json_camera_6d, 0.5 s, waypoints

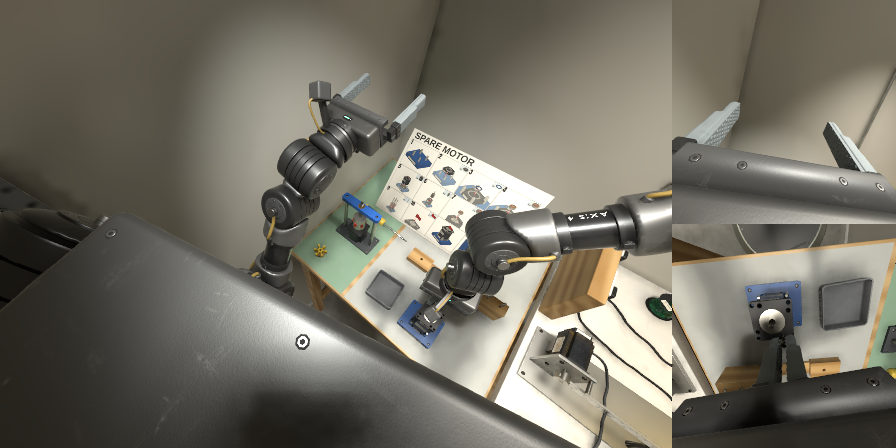R 250 197 628, 0 53 85, -83 -48 30, 8. L 96 -235 443, 68 -70 20, 71 56 -44, 110. Base. Camera 771, 0 -53 -85
{"right": {"position": [0.250, 0.197, 0.628], "rotation": [-0.562, 0.702, -0.437, -0.827, -0.477, 0.297], "gripper": 0.008}, "left": {"position": [0.096, -0.235, 0.443], "rotation": [-0.195, -0.440, -0.876, 0.707, 0.556, -0.437], "gripper": 0.110}, "base": [0.000, 0.000, 0.000]}

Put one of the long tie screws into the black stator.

{"right": {"position": [0.249, 0.204, 0.639], "rotation": [-0.565, 0.700, -0.436, -0.825, -0.480, 0.298], "gripper": 0.000}, "left": {"position": [0.095, -0.234, 0.443], "rotation": [-0.195, -0.441, -0.876, 0.707, 0.556, -0.437], "gripper": 0.110}, "base": [0.000, 0.000, 0.001]}
